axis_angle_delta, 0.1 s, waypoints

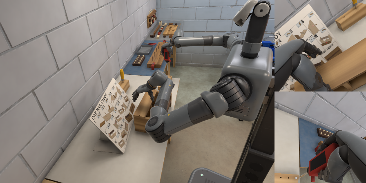R 649 -495 249, 6 -5 -100, 95 -30 7, 32, tips -1 19 120, 25 64 124, 6 72 125, -14 68 122. L 561 36 182, 3 -8 -100, -98 -20 -2, 96, tips 16 10 123, 29 -102 125, 6 -104 124, -18 -104 121. Base. Camera 53 839 892, 47 -68 -57, -85 -52 -8

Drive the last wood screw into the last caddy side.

right position: 0.1 -1.1 -1.7; rotation: -0.65 -0.41 -0.64 0.4; gripper: 1.8; thumb: 1.7 5.2 -2.2; index: -0.2 -2.5 -1.2; middle: 0.0 -2.1 -0.8; ring: 0.1 -1.2 -0.3
left position: 0.0 0.1 0.0; rotation: 0.97 0.24 -0.06 0.4; gripper: 9.6; thumb: 0.0 0.0 0.0; index: 0.0 -0.1 0.0; middle: 0.0 0.0 0.0; ring: 0.0 0.0 0.0
base: 0.0 0.0 0.0
